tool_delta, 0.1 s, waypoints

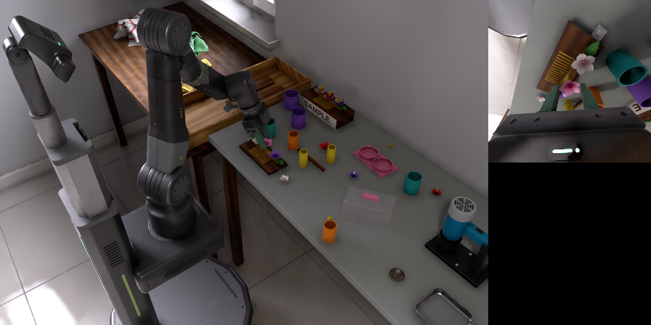R 22 1002 1165, 32 94 -12, 34 0 94, 40. Base. Camera 1068, -3 69 73, 100 5 0

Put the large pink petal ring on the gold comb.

R501500504500500500495 B500500500
